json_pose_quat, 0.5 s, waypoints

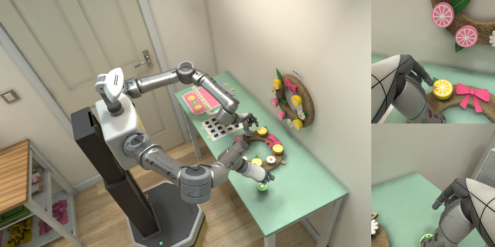R 557 -449 121, 37 21 -90, 49 -87 0, 41, tips 12 11 134, 17 90 135, 7 47 80, -11 43 71. L 683 -158 95, 28 -38 -88, -80 -60 1, 41, tips 12 -11 134, 16 -90 135, 7 -47 80, -11 -44 71. Base. Camera 155 -1113 1301, 13 71 -70, 90 -37 -21
{"right": {"position": [0.557, -0.449, 0.121], "rotation": [0.055, -0.944, -0.247, -0.211], "gripper": 0.041, "thumb": [0.012, 0.011, 0.134], "index": [0.017, 0.090, 0.135], "middle": [0.007, 0.047, 0.080], "ring": [-0.011, 0.043, 0.071]}, "left": {"position": [0.683, -0.158, 0.095], "rotation": [0.113, 0.867, -0.434, 0.216], "gripper": 0.041, "thumb": [0.012, -0.011, 0.134], "index": [0.016, -0.090, 0.135], "middle": [0.007, -0.047, 0.080], "ring": [-0.011, -0.044, 0.071]}, "base": [0.000, 0.000, 0.000]}

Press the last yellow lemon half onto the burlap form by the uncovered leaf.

{"right": {"position": [0.557, -0.449, 0.120], "rotation": [0.062, -0.945, -0.243, -0.210], "gripper": 0.042, "thumb": [0.012, 0.010, 0.134], "index": [0.016, 0.090, 0.135], "ring": [-0.011, 0.044, 0.071]}, "left": {"position": [0.590, -0.159, 0.139], "rotation": [0.133, 0.821, -0.518, 0.200], "middle": [0.007, -0.047, 0.079]}, "base": [0.000, -0.001, 0.000]}
